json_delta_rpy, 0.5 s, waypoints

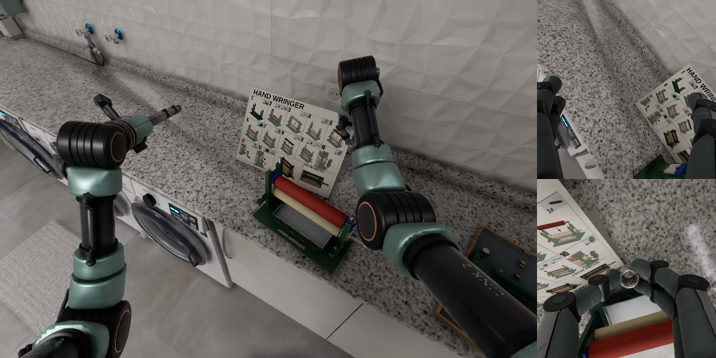R 695 -243 272, 16 -23 -96, -82 -58 0, 11, tips 0 -14 145, 12 13 146, -12 14 146. L 633 288 384, 87 7 -49, 29 -87 40, 126, tips 0 75 145, 12 -74 147, -12 -74 147. Base. Head 0 49. Camera 135 2 757, 66 0 -75, 0 -100 0

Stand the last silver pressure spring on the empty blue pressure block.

{"right": {"position": {"x": -0.4, "y": -0.4, "z": 0.5}, "rotation": {"roll": 0.2, "pitch": -0.2, "yaw": 0.1}, "grip": 0.00, "thumb": {"thumb_x": 0.0, "thumb_y": 6.4, "thumb_z": -2.0}, "index": {"index_x": 0.0, "index_y": -4.1, "index_z": -1.6}, "middle": {"middle_x": 0.0, "middle_y": -6.9, "middle_z": -2.5}}, "left": {"position": {"x": -0.4, "y": 0.3, "z": 0.3}, "rotation": {"roll": 0.1, "pitch": 0.0, "yaw": 0.1}}, "base": {"forward": -54.7, "left": 42.5, "turn_left": 12.4}, "head": {"pan": -0.1, "tilt": 0.0}}
